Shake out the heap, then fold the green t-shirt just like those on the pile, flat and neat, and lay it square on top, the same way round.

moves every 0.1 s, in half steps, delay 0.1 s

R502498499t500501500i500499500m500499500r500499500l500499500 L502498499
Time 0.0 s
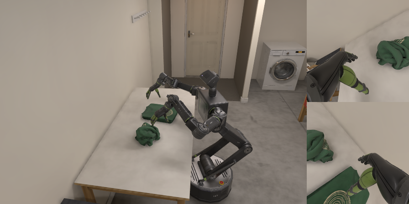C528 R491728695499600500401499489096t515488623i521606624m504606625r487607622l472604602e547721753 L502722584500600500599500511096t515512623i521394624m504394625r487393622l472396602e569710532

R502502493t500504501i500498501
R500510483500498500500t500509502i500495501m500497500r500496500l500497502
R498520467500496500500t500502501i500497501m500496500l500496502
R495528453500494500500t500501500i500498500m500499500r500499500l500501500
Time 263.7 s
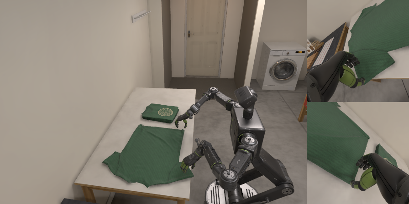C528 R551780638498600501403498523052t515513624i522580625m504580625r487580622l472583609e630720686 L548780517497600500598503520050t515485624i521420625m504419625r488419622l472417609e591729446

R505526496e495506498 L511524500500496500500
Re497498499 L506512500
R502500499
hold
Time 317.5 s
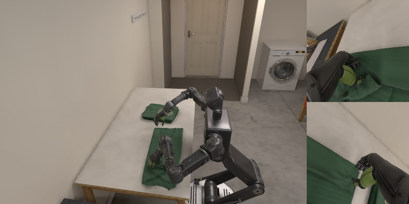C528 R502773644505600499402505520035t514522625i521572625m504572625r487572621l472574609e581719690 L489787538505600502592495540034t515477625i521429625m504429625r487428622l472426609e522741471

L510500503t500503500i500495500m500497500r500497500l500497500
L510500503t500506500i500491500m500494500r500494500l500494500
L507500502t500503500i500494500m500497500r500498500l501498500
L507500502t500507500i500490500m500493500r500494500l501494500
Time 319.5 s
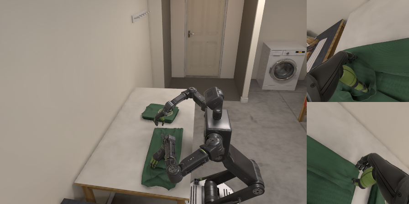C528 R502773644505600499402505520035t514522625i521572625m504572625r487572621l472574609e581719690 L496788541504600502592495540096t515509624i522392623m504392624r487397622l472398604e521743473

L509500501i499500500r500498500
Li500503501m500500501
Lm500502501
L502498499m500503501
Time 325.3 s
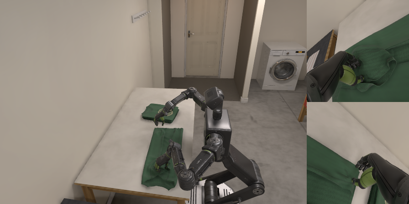C528 R502773644505600499402505520035t514522625i521572625m504572625r487572621l472574609e581719690 L502786527506600500600494505030t515476625i521431625m504430625r488430622l473428609e535731451

L502500499
L502500499
hold
L502500499
L502502499
Lt500503500i500497500m500497500r500498500l500497500
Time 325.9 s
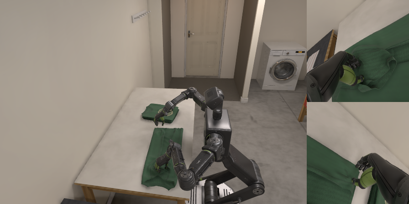C528 R502773644505600499402505520035t514522625i521572625m504572625r487572621l472574609e581719690 L502787527506600500600494505030t515476625i521431625m504430625r488430622l473428609e535732451

L504500500
L508500499t500505500i500495500m500495500r500495500l500495500
L509500501
L509500501t500506500i500495500m500495500r500494500l500495500
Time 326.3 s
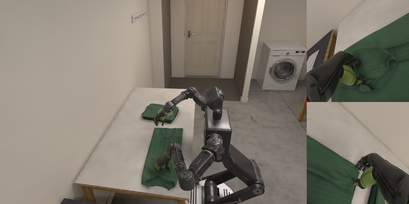C528 R502773644505600499402505520035t514522625i521572625m504572625r487572621l472574609e581719690 L503787527506600501600494505036t515478625i521427625m504427625r487427622l473425609e535732451

L508500499
L508500499t500506500i500494500m500495500r500495500l500495500
L508500499i500495500m500495500
L509498501t500506500i500492500m500493500r500495500l500495500
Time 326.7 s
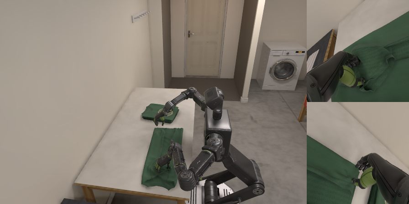C528 R502773644505600499402505520035t514522625i521572625m504572625r487572621l472574609e581719690 L504787527505600500600494505047t515484625i521422625m504422625r487421622l472419609e536732451

L508498499i500493500m500494500l500496500
L506500500t500506500i500491500m500492500r500494500l500495500
L506500500m500493500
L509498501t500506499i500492499m500491499r500495500l500495499
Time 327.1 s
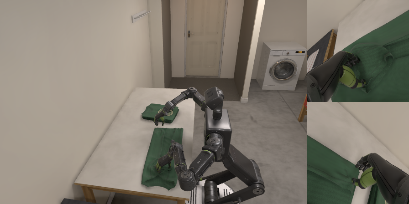C528 R502773644505600499402505520035t514522625i521572625m504572625r487572621l472574609e581719690 L506787527505600500600495505061t515490625i521414625m504415625r487416622l472413609e536732451

L508498499
L508500499t500506500i500492500m500492500r500495500l500496498
L508500499i500495500
L508500499t500505500i500494499m499493500r500494500l500496498
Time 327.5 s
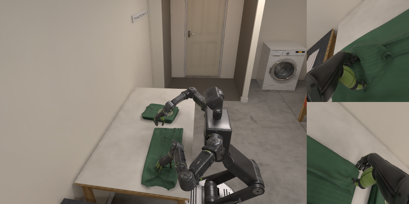C528 R502773644505600499402505520035t514522625i521572625m504572625r487572621l472574609e581719690 L507787527505600501600495505075t515496624i521405625m504406624r487410622l472408608e536733451

L506500500i500496499
L506500500t500505500i500495500m499493500r500495500l500493497
L509500501m500495500l499494497
L509498501t500505500i500496500m500493500r500495500l499494497
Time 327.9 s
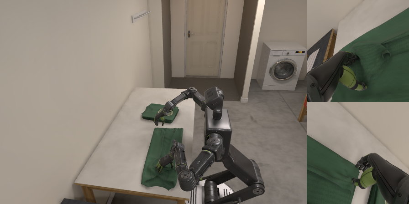C528 R502773644505600499402505520035t514522625i521572625m504572625r487572621l472574609e581719690 L508788527505600500600495505087t515502624i521399624m503400625r487404622l473407608e536733451

L506500500l499494497
L506500500t500505499i501496499m500494500r500495500l499494497
L508500499l499494497
L508500499t500505499i501496498m501494500r500495500l499494497
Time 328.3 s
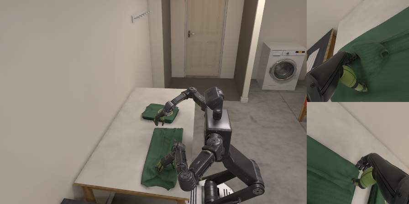C528 R502773644505600499402505520035t514522625i521572625m504572625r487572621l472574609e581719690 L510788527505600500600495505096t515507624i521394624m504394625r487399622l473404606e536733451

L508500499500500500500i500499500l499494497
L506498500i500501501l499494497
Li499501501m500499500
hold
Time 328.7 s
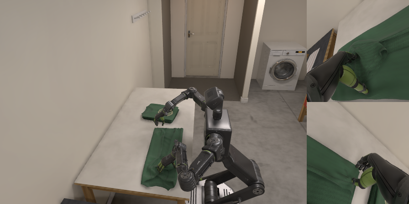C528 R502773644505600499402505520035t514522625i521572625m504572625r487572621l472574609e581719690 L511788527505600500600495505096t515512623i522392623m504389625r487394622l472398604e536733451

Lm500501500
Lm500502500
L502494499m500503500
L500488500i500501501m500503501
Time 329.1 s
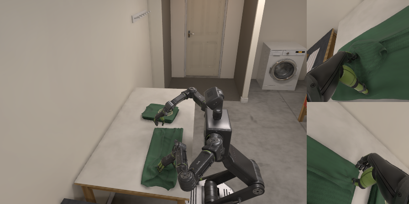C528 R502773644505600499402505520035t514522625i521572625m504572625r487572621l472574609e581719690 L511787527505600500600495505096t515512623i521394624m504390625r487394622l472396602e536733451

L496478500t500499500m500505501r500501500
L492466501m500503500
L490458502500504500500t500498501i500503501m500504500r500503500l500502501
L486456503499510498500m500502500
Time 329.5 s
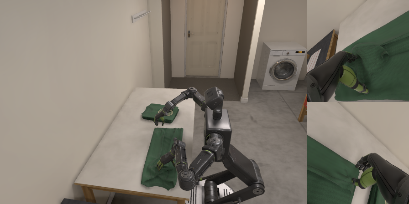C528 R502773644505600499402505520035t514522625i521572625m504572625r487572621l472574609e581719690 L510782528505600500600495505096t515511623i521395624m504395625r487395622l472396602e535731451

L482454505499514498500t500494501i500504501m499500500r500507499l501505503
L479452508499518498500t500491502i500505501m500501500r500502499l500501501
L476454511500522496500t500497501i500502501m500501500r500503500l500502501
L475456514500524496500t500490502i500505501m500504500
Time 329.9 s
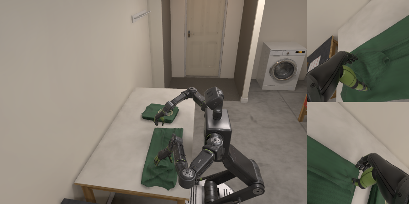C528 R502773644505600499402505520035t514522625i521572625m504572625r487572621l472574609e581719690 L505772529507600499599493493090t515504625i521401626m504397625r487400621l472399604e536727451

L472458517499524496500t500499499i500502499r500503500l500503501
L470460518499522496500i500502499m500505500
L469462519501522497500t500502498i500501499m500505500r500504500l500501500
L467464521501524497500i500502500m500505500e486480518
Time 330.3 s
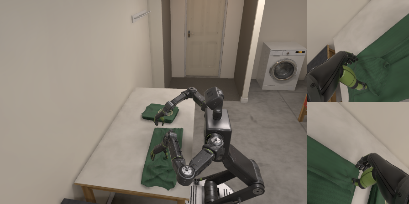C528 R502773644505600499402505520035t514522625i521572625m504572625r487572621l472574609e581719690 L499763533510599497596489475084t515501625i521403625m504402625r487403621l473406607e534724453

L466466524499522496500t500491501i500506501m500502500r500504500l499499500
L468472523499520496500t500498500i500503500m500503500r500502500
L473478519499516498500t500493501i500502500m500501500r500502500l499499500
L479484512500512500500t500502500m500503500
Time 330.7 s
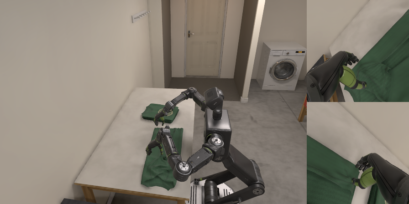C528 R502773644505600499402505520035t514522625i521572625m504572625r487572621l472574609e581719690 L492757538513599494591486460075t515497625i521408626m504406625r487407622l472406608e530720457

L488490507
L497494503502502499500
hold
hold
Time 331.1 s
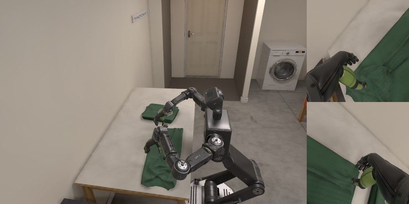C528 R502773644505600499402505520035t514522625i521572625m504572625r487572621l472574609e581719690 L489755539513599494589486456075t515498625i521408626m504408625r487407622l472406608e528720459

L502500499
hold
hold
L501500497
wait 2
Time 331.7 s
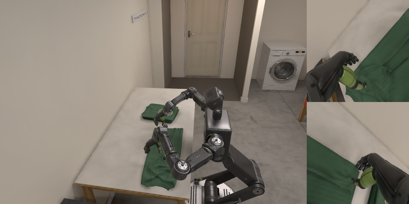C528 R502773644505600499402505520035t514522625i521572625m504572625r487572621l472574609e581719690 L489756539513599494589486456075t515498625i521408626m504408625r487407622l472406608e528720459

hold
R507496497500504500500r500501500l500501500 L501498508500506500500
R514492492500510500500t501499500i500501500m500501500 L499498520501510502500t500493500i500503500m500502500r500502500l500501500
R521488488500516500500 L497498531501516502500t500497500i500501500m500501500
R527486485500520500500t500498500i500501500m500502500r500501500l500502500 L495498538501522502500t500488500i500507500m500504500r500502500l500501501
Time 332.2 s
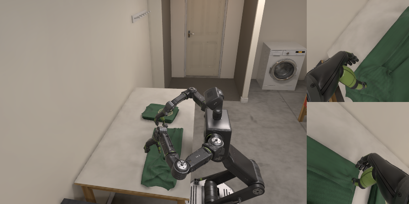C528 R503772643505600498403505523035t515522625i521572625m504572625r487573621l472575609e581719690 L489756541512599494587486453073t515497625i521409626m504408625r487408622l472407608e527720460

R533486481502524499500r500501500 L495500547501526502500t500498500i500502500m500502500
R536486477502528499500t500498500i500501500m500502500r500502500 L495500553501528502500t500490500i500506500m500504500r500502500l500502501
R536484476501528502500i500501500 L494500556503530501500t500505500i500499500m500501500r500502500
R534486476500528500500t500498500i500502500r500502500l500502500 L492500557503530503500t500503500r500503500l500501500
